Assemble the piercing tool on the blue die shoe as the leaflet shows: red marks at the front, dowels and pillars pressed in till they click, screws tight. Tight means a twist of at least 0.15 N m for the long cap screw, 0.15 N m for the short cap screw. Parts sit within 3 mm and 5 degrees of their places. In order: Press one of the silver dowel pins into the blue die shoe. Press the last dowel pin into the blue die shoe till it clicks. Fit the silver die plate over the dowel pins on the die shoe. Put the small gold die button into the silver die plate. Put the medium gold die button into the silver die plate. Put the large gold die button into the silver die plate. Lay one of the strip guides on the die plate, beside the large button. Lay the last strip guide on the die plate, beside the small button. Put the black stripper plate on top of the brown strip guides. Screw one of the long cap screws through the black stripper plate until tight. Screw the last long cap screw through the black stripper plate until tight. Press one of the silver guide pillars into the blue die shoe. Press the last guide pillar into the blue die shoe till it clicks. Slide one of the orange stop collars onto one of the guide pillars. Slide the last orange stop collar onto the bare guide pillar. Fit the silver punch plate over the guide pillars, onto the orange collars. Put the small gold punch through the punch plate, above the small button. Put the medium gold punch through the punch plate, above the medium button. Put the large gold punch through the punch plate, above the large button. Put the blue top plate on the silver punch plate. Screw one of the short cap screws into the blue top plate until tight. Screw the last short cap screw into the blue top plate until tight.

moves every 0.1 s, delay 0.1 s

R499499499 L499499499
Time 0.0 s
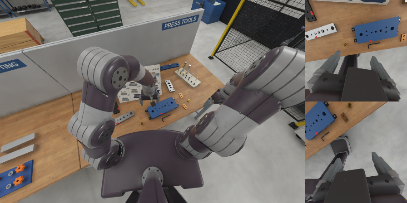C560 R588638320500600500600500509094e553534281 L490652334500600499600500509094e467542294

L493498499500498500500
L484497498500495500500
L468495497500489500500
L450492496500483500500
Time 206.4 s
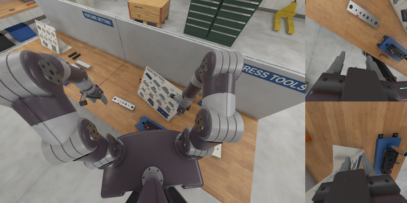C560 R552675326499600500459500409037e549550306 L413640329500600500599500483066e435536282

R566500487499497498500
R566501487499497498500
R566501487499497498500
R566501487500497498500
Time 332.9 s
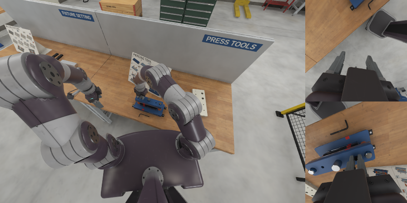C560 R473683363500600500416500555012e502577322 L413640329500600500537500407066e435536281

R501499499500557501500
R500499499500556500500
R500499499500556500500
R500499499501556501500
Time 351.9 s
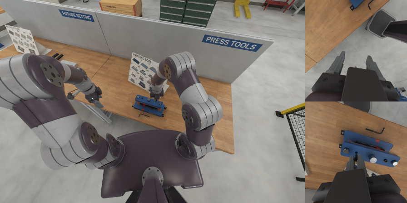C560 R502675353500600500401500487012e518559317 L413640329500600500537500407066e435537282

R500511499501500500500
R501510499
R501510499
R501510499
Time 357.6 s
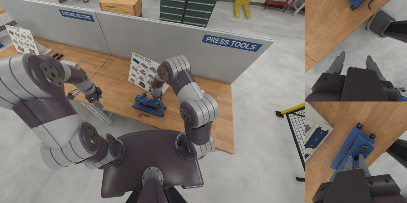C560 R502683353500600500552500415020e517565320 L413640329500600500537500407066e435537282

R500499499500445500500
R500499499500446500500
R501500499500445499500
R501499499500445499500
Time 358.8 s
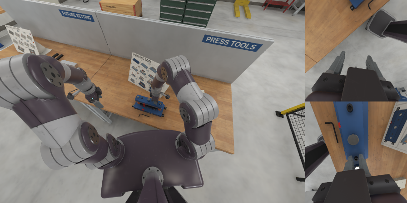C560 R502683353500600500516500599020e517565320 L413640329500600500537500407066e435537282

R501499499500445500500
R501499499500445499500
R501499499500446499500
R501500499500446500500
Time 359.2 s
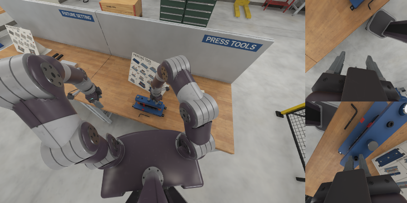C560 R502683353501600500431500572020e517565320 L413640329500600500537500407066e435537282

R501500499500445500500
R501499499500445500500
R500499499500449500500
R501499499500469500500
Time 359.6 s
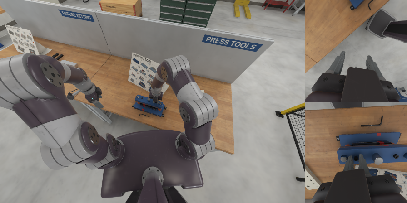C560 R502683353500600500400500510020e517565320 L413640329500600500537500407066e435537282

R501499499500489500500
hold
R500499499501500500480
hold
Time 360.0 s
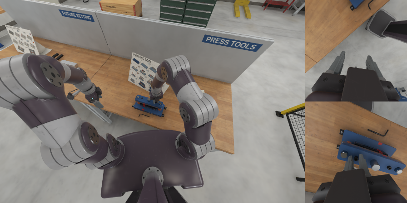C560 R502683353500600500402500481020e517565320 L413640329500600500537500407066e435537282

hold
hold
R501500499500504500500
R501500499500523500500
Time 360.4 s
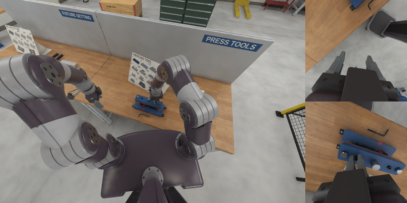C560 R502683353500600501402500482012e516565320 L413640329500600500537500407066e435537281

R501500499500544500500
R500500499500555501500
R500499499500556501500
R500499499500556501500
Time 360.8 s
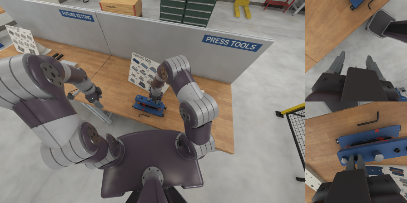C560 R502683353500600501410500544012e517565320 L413640329500600500537500407066e435537282

R500499499500556501500
R500499499500556501500
R500499499501556501500
R500499499501556501500
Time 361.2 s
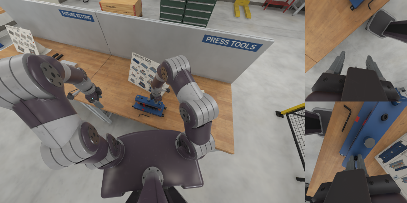C560 R502683353500600500472500596012e517565320 L413640329500600500537500407066e435537281

R500499499501556501500
R500499499500556501500
R500499500500556501500
R500499500501556501500
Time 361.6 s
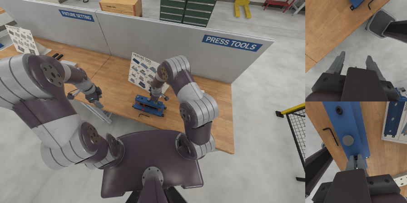C560 R502683353500600500561500579012e517565320 L413640329500600500537500407066e435537282

R500499500501556500500
R500499500500556501500
R500499500500556501500
R500499500501556501500
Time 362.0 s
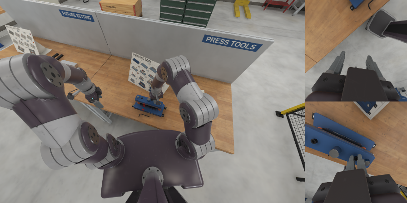C560 R502683353500600500598500519012e517566320 L413640329500600500537500407066e435537282

R500499500501556500500
R500499500501556501500
R501499500501556501500
R501499500500556501500
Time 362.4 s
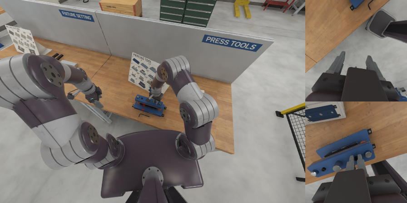C560 R502683353500600500580500440012e517566320 L413640329500600500537500407066e435537282

R501499500500556501500
R501499500501556500500
R501499500501556500500
R501499499501556501500
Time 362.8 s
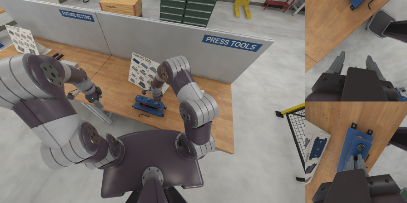C560 R502683353501600500510500400012e517566320 L413640329500600500537500407066e435537282

R501499499501557501500
R501499499501557500500
R501499499501552500500
R501498499501533500500
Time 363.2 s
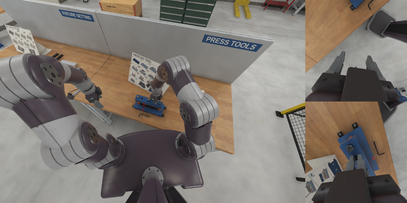C560 R502683353500600500433500426012e517566320 L413641329500600500537500407066e435537281

hold
R501498499500502500500
hold
hold
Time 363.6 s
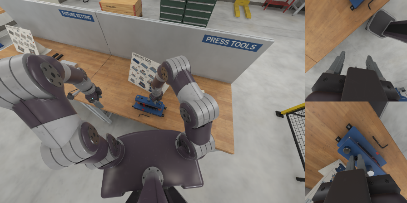C560 R502683353500600500420500441012e517566320 L413640329500600500537500407066e435537281

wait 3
R501497499
hold
hold
R501497499500500500510
R501497499500500500508
hold
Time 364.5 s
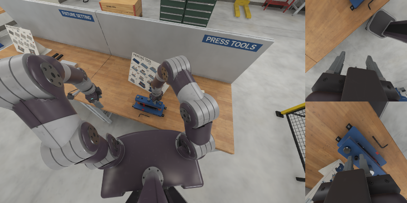C560 R502683353500600500420500440022e517565320 L413640329500600500537500407066e435537281

hold
R500500499500496499500
R500501499500488499500
R501501499500475500500
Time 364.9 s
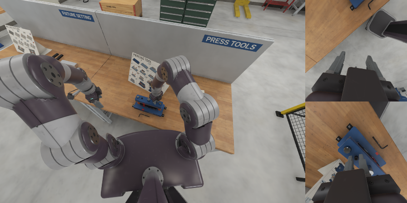C560 R502683353501600500422501437020e517565320 L413641329500600500537500407066e435537282

R501500499500459500500
R501499499500449500500
R501499499500445500500
R501499499500445500500
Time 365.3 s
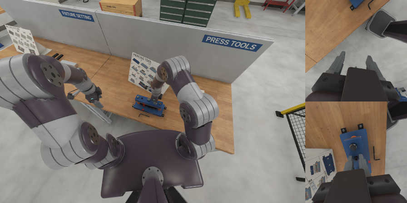C560 R502683353500600500474500404020e517566320 L413640329500600500537500407066e435537282

R501499499500445500500
R501499499500446500500
R501499499500446500500
R500499499500445499500
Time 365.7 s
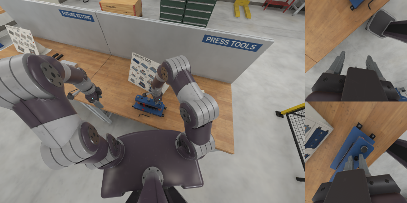C560 R502683353500600501552501415020e517565320 L413641329500600500537500407066e435537282

R500499499500445499500
R501499499500446499500
R501499499500446500500
R501499499499445500500
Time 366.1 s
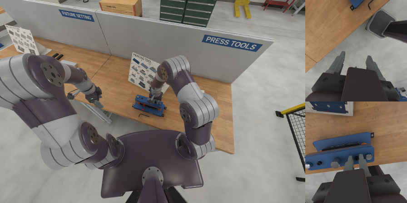C560 R502683353500600501598500479020e517565320 L413641329500600500537500407066e435537282

R501500499500445499500
R501500499500445499500
R501499499500446499500
R501499499500446500500
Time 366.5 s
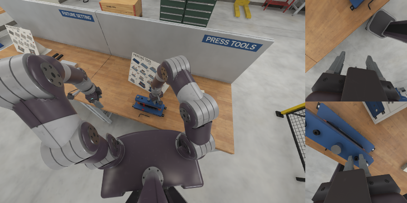C560 R502683353501600501576499565020e517565320 L413640329500600500537500407066e435537282

R500499499500445500500
R501499499500445499500
R501499499500446499500
R501499499500445500500
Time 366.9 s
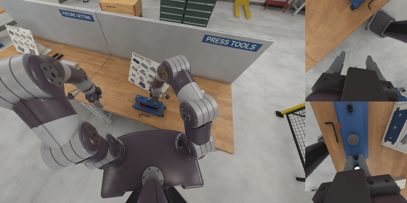C560 R502683353500600501516499599020e517565320 L413640329500600500537500407066e435537282

R500499499500445500500
R501499499500446499500
R501500499500446499500
R501500499500445500500
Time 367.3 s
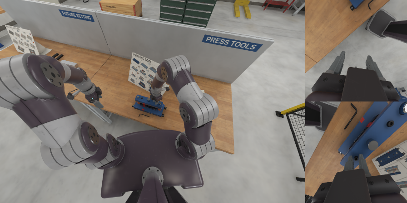C560 R502683353501600500439500579020e517565320 L413640329500600500537500407066e435537282

R500499499500445500500
R501499499500445500500
R501499499500445500500
R501499499500457500500
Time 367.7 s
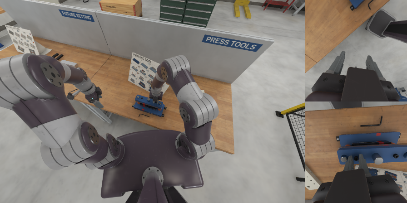C560 R502683353500600500401500510020e517565320 L413640329500600500537500407066e435537282

R500499499500479500500
hold
hold
R501499500501500500480
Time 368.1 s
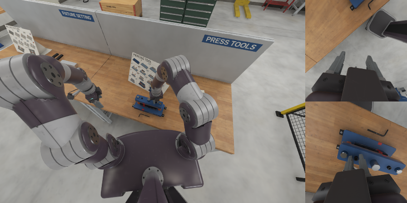C560 R502683353500600500402500481020e517565320 L413640329500600500537500407066e435537282

hold
hold
hold
R501499499500513500500
R501499499500535500500
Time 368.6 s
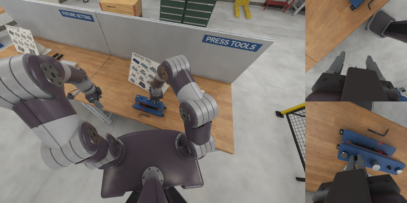C560 R502683353500600501402500481011e517565320 L413640329500600500537500407066e435537282

R501499499500550501500
R501499499500555501500
R501499499500556501500
R501499499500556500500
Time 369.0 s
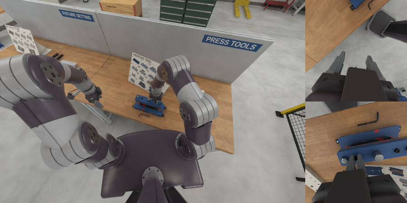C560 R502683353500600500410500544011e517565320 L413641329500600500537500407066e435537282

R501499499500556500500
R501499499501556500500
R501499499500556501500
R501499499500556501500
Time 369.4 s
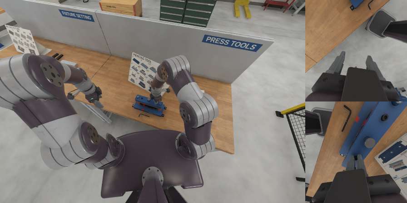C560 R502683353501600500482500598011e517565320 L413641329500600500537500407066e435537281

R501499499500556500500
R501499499500557500500
R501499499501557501500
R501499499501556501500
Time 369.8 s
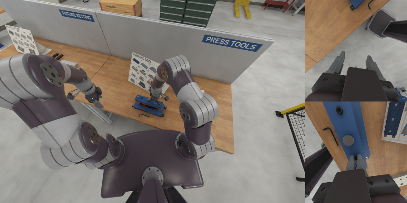C560 R502683353500600500552500585011e517565320 L413641329500600500537500407066e435537282

R501499499500555501500
R501499499500556501500
R501499499500556501500
R501499500500556501500
